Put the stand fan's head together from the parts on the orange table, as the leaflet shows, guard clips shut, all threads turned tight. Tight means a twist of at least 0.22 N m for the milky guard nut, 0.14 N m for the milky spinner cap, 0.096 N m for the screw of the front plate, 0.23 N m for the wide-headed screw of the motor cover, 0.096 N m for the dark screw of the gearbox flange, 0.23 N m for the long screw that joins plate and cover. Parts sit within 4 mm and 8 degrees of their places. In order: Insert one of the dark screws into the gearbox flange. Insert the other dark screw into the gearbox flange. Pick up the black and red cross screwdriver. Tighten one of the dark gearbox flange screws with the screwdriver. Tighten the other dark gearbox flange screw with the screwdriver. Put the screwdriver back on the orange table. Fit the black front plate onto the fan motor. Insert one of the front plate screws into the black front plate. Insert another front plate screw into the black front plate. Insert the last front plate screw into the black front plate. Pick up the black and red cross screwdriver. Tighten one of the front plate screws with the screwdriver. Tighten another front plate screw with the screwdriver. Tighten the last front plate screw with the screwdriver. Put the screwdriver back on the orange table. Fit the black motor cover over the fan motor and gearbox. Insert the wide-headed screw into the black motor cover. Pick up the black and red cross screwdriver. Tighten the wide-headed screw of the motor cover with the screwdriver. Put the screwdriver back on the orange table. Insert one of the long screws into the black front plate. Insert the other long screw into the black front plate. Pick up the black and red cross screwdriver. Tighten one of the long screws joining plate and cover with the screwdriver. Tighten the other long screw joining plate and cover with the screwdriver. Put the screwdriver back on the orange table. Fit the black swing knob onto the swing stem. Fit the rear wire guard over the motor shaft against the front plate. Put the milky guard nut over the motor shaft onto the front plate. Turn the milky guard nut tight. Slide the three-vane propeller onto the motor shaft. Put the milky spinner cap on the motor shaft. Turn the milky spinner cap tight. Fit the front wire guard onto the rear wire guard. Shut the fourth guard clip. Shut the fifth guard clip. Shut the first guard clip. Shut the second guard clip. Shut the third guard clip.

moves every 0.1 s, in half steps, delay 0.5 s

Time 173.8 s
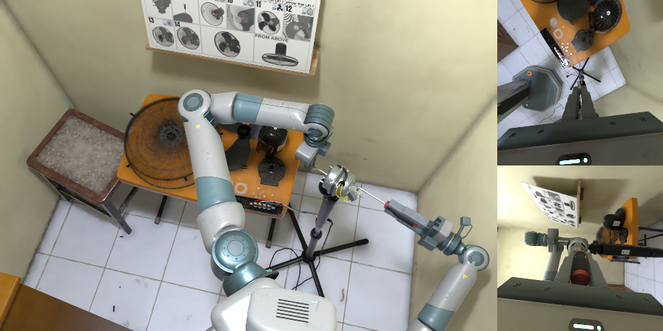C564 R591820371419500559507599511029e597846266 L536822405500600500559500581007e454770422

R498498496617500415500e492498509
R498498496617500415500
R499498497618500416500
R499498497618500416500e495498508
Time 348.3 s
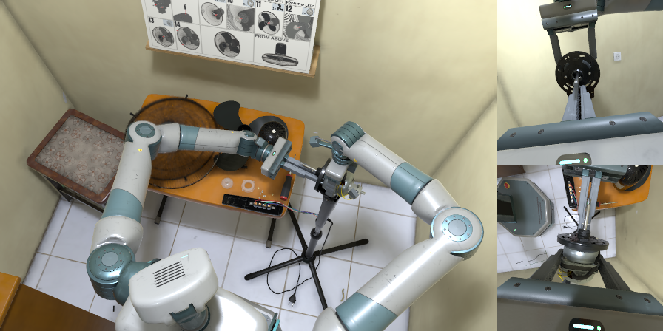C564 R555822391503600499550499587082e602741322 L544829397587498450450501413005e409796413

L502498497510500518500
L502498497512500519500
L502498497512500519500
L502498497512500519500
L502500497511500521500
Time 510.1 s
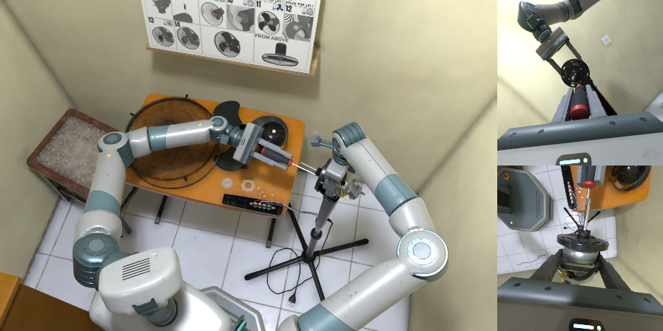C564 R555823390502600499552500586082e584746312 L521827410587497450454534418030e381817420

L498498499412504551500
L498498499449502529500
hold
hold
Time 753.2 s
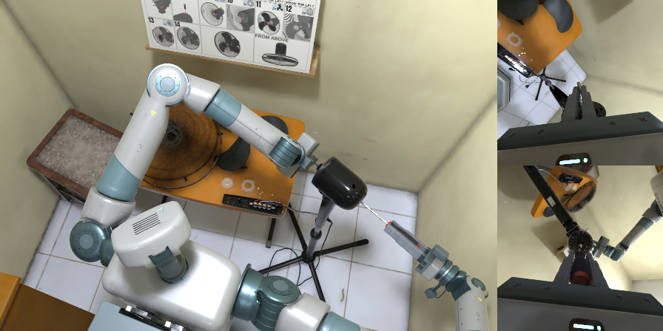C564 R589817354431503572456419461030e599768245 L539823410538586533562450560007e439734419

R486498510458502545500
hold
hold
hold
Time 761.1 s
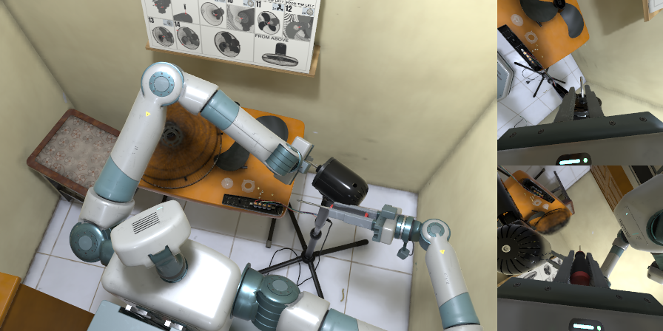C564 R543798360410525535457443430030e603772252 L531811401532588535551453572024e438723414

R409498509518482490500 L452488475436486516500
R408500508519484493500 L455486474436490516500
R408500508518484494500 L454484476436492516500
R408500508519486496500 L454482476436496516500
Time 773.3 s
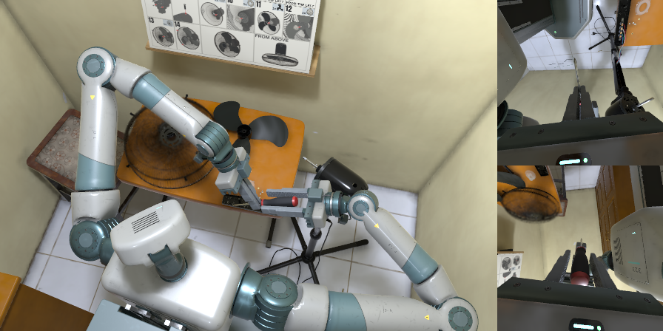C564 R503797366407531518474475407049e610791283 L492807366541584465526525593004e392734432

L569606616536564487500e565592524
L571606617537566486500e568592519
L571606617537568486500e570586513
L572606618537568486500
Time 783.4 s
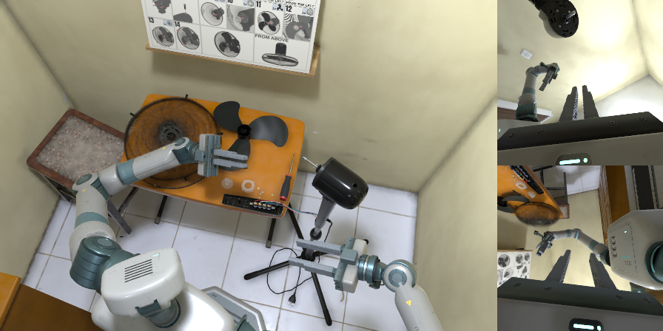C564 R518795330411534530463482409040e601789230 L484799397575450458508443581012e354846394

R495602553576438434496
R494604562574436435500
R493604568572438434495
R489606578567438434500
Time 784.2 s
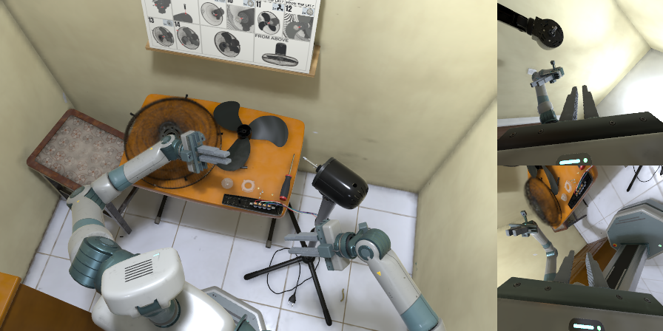C564 R517827345431569522538561430024e603807261 L473806404576450458486425565012e351852387

R469604625535480437497
R466598630522500446500
R461592634511520455500
R457584633497544467500
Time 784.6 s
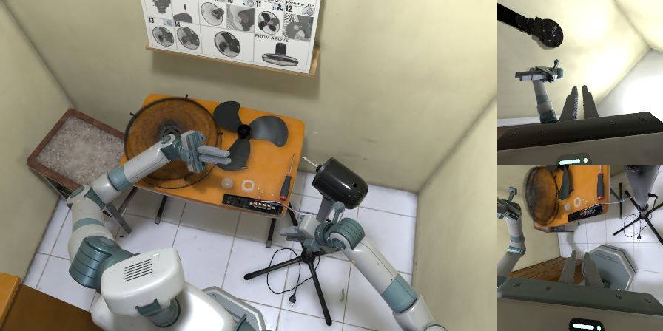C564 R515845359451582528577556470014e599815279 L473806404576450458486425565012e351852387

R453578631485564479500
R453568621472582492500
R452556607464592501500
R454546589460596508500e362504626
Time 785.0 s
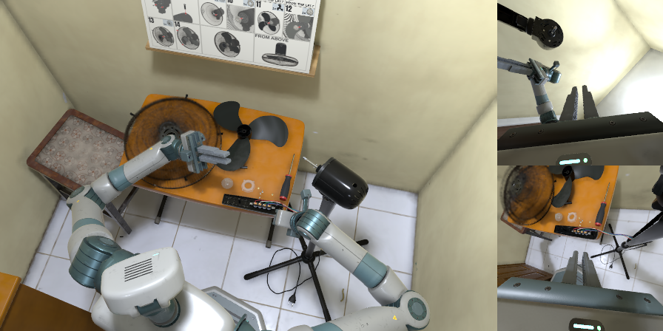C564 R510862379476589539594531487012e587824302 L473806404576450458486425565012e351852387

R456538574457596513500e378480612
R460542560457592516500e391478592
R465550549460582515500e397492570
R474566531472558511500
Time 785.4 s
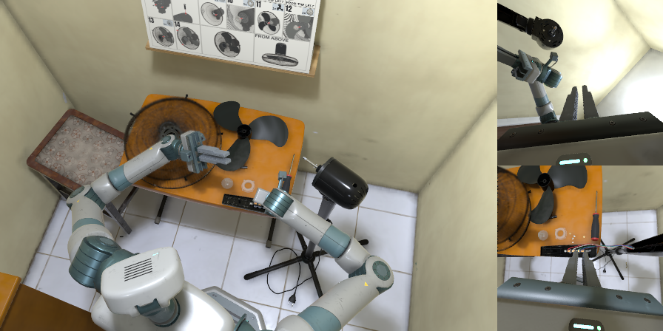C564 R504874399498594534587518455012e566832327 L473807404576450458486425565012e351852387

R484574514484534507500
R495560504
R500534500
R501514498
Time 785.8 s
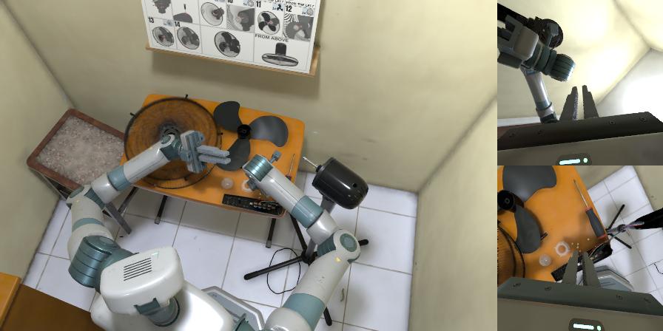C564 R497881412503599510553507416012e548829343 L473806404576450458486425565012e351852387

hold
hold
hold
hold
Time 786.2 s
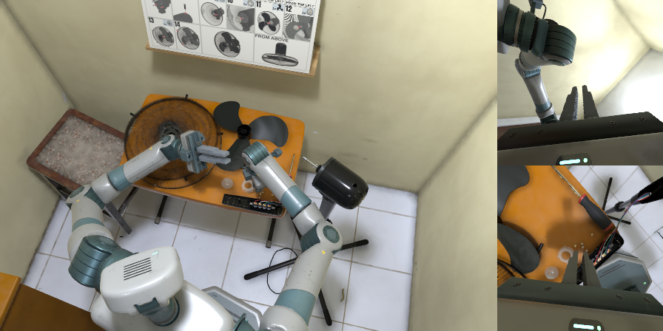C564 R494891415500600500535500406012e541833345 L473807404576450458486425565012e351852387

hold
L502498497
R504496498
L505496496
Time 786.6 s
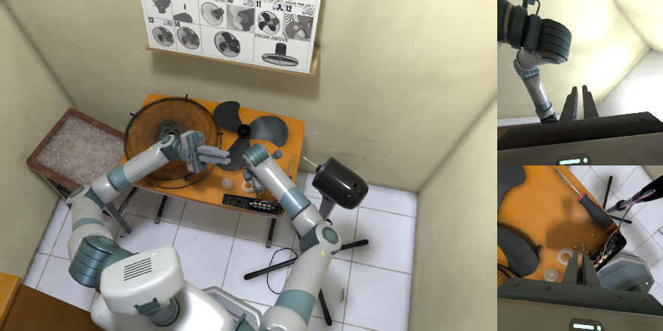C564 R494893415500600500535500406012e541833344 L473807404576450458486425565012e351852387

hold
R502498497 L502496497
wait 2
R518506502
R534512507
R540522508
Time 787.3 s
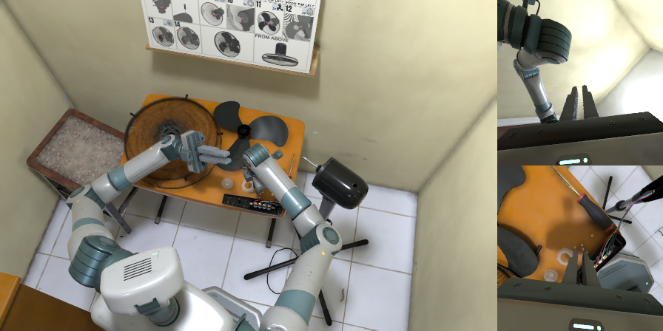C564 R495893415500600500535500406012e542833344 L473806404576450458486425565012e352852387

R532526508499502502500
R520520505
hold
hold
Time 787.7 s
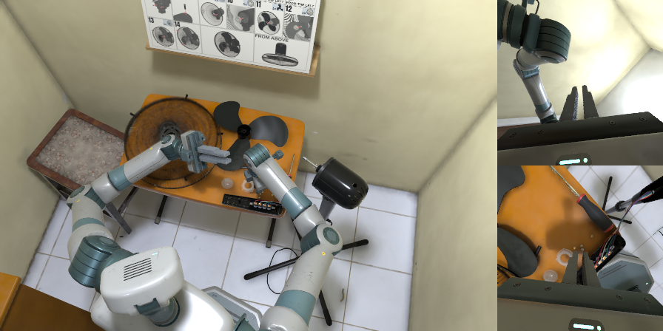C564 R497894415500600500535500406012e543833344 L473806404576450458486425565012e351852387

hold
hold
R502504497
R502510497
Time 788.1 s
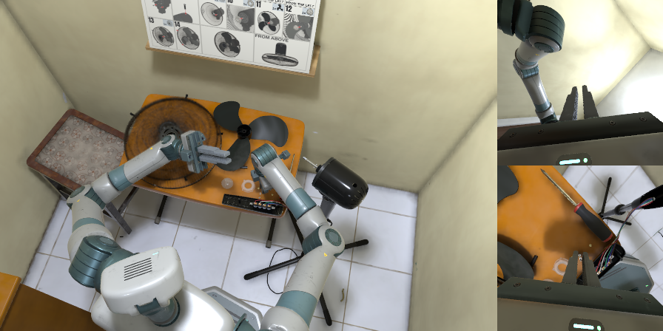C564 R501897417500600499534500406012e543833343 L473806404576450458486425565012e351852387

R502516497
R501516498
R501512498
hold
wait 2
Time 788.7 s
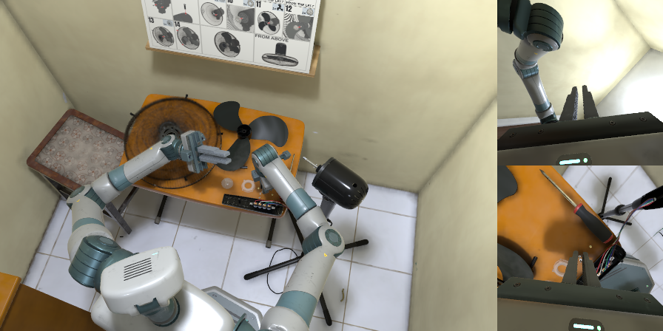C564 R501898417500600500534500406012e543834343 L473806404576450458486425565012e351852387

hold
R501498498500500500497
hold
R501498498500500500497
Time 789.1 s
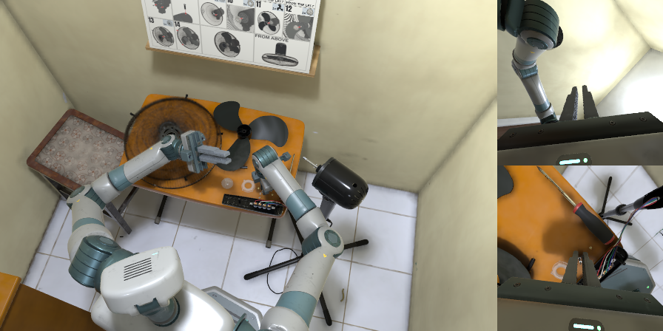C564 R501900417500600499534500406012e543835342 L473806404576450458486425565012e351852387

hold
hold
hold
hold
hold
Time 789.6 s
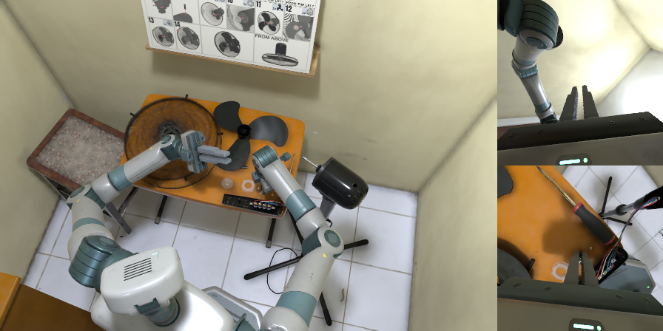C564 R501900417500600499534500406002e543835342 L473806404576450458486425565012e351852387

R499476497
R497452498
R487426501
R474410500502498501500
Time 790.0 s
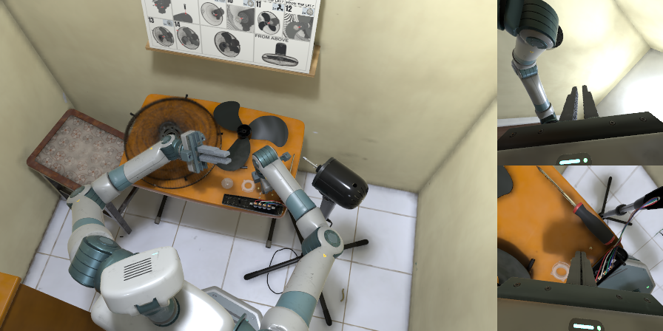C564 R501900417500600499534499406001e543835342 L473806404576450458486425565012e351852387

R460400489511498505500
R452390470523494512500
R455382448535492519500
R461374431542490526500
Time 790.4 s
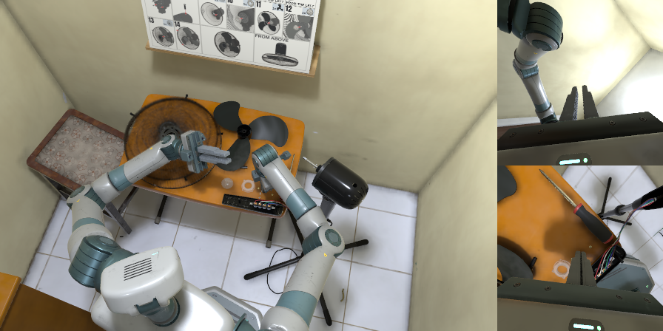C564 R500893417500600500534500406001e544832343 L473806404576450458486425565012e351852387

R470364423542488531500
R479356423538488531500
R491348431531488533500
R500344439525486535500
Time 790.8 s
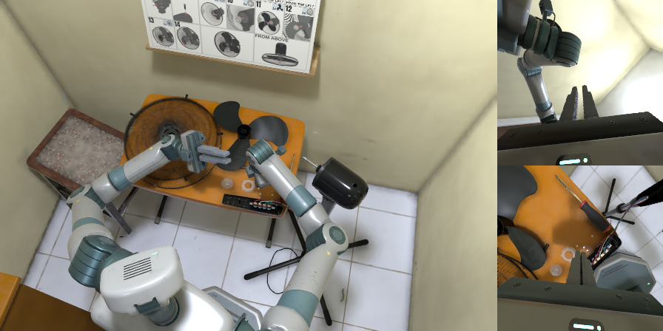C564 R494879414495599510536511407001e549830342 L473806404576450458486425565012e351852387

R511340448522486537500
R520338456520486540500 L505496496
R529336464517488541500 L524484484e525516497
R536334468516488543500 L543470473e542524500
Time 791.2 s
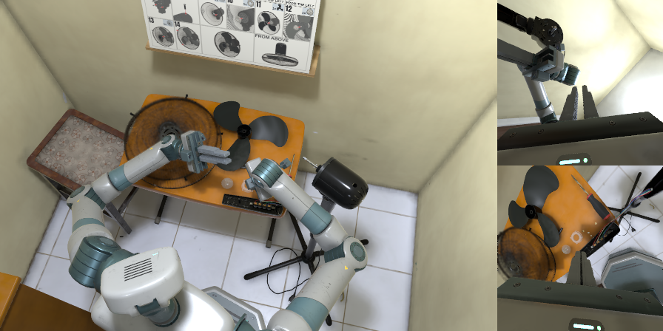C564 R490857403479593530538536415001e561831332 L473806404576450458486425565012e351852387

R541334472515488545500 L560458464
R546334472515488547500 L568454460
R550334477517488548500e532486468 L569452461
R546342479517488548500e523490474 L567454461
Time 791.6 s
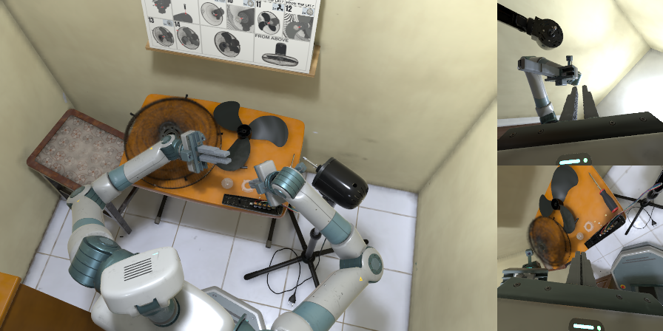C564 R492832396458582538534553423001e571827325 L474806404576450458486425565012e352853387

R520382494513490539500e501506494 L559458466
R491430506510492530500 L550466470
R478470512 L533476478
L517486487
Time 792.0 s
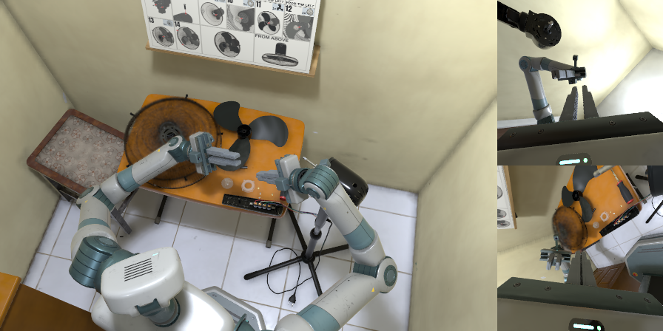C564 R499807392438566541524566429001e578823319 L484799398575450458486425565012e360855389

hold
hold
R499498497502500501500
hold
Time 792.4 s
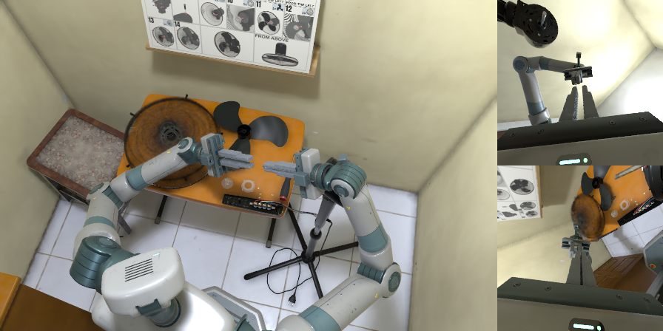C564 R500792392425552541515574435001e578824319 L492794394575450458486425565012e367855391

hold
hold
R498498499 L498500499
R498500499
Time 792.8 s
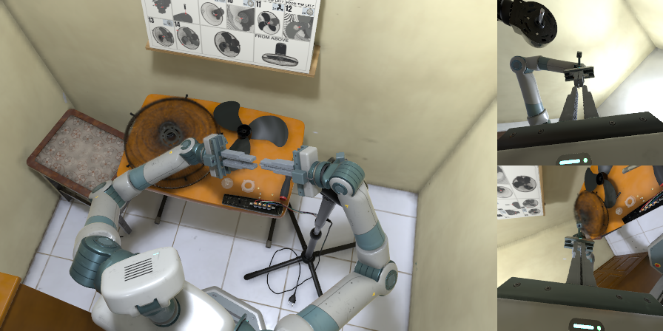C564 R499792392424550541514575435001e577824319 L493793393576450458486425565012e368855392

hold
L498498499
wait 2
L506496494
L511494490
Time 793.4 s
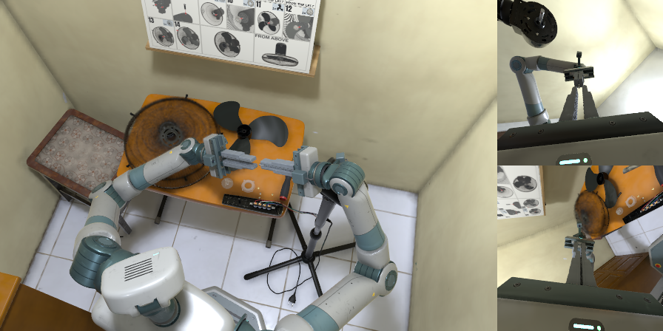C564 R499792392424550542514575435001e577825319 L493793393576450458486425565012e368855392

L517492487502500501500
L517490487
L514492490
hold
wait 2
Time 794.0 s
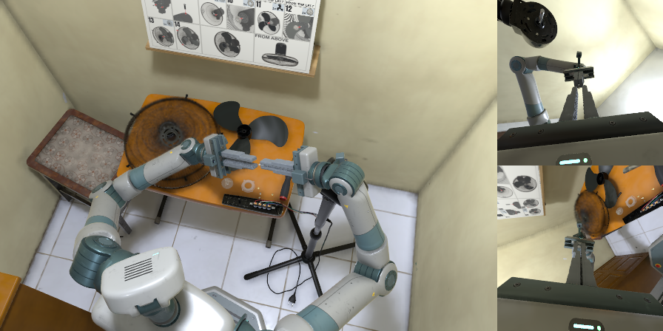C564 R499792393424550542514575435001e577825319 L494793393576450458486425565012e369855392

hold
L505496496
L508496495
L509496494
